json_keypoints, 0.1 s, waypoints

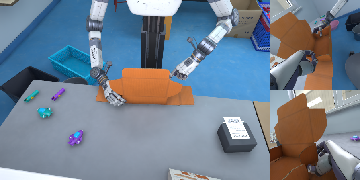R 409 -113 783, 17 84 -51, 92 5 39, 49, tips 20 17 124, 21 82 125, 4 80 125, -12 77 121, -27 79 109. L 289 176 856, -4 -7 -100, -60 80 -3, 0, tips 33 -78 95, 29 -110 121, 5 -40 64, -10 -38 58, -22 -38 55. Base. Camera 1093 57 1608, -67 -11 -74, -14 99 -1
{"right": {"points": [388.5, -214.3, 844.3, 377.3, -114.9, 769.5, 440.9, -111.4, 796.6], "thumb": [19.9, 16.9, 124.3], "index": [20.9, 82.1, 125.3], "middle": [4.0, 80.2, 125.3], "ring": [-12.4, 77.1, 121.2], "little": [-27.5, 79.1, 109.5]}, "left": {"points": [294.3, 184.4, 975.5, 283.2, 184.3, 855.6, 295.2, 168.4, 856.1], "thumb": [32.9, -78.4, 94.6], "index": [28.9, -109.6, 121.4], "middle": [5.5, -40.1, 63.8], "ring": [-10.1, -38.0, 58.4], "little": [-21.7, -37.8, 54.8]}, "base": [0.0, 0.0, 0.000]}

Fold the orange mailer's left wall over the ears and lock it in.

{"right": {"points": [388.7, -213.5, 842.2, 378.3, -114.6, 766.9, 440.7, -110.7, 794.3], "thumb": [14.9, 16.4, 124.3], "index": [21.1, 79.9, 125.3], "middle": [4.0, 78.8, 125.3], "ring": [-12.4, 74.7, 121.2], "little": [-27.5, 77.7, 109.5]}, "left": {"points": [265.7, 264.6, 959.7, 240.8, 233.0, 846.2, 257.4, 222.1, 847.4], "index": [28.8, -108.7, 121.9], "middle": [5.4, -40.0, 64.7], "ring": [-10.2, -38.1, 58.3], "little": [-21.4, -37.9, 54.9]}, "base": [0.0, -0.1, 0.000]}
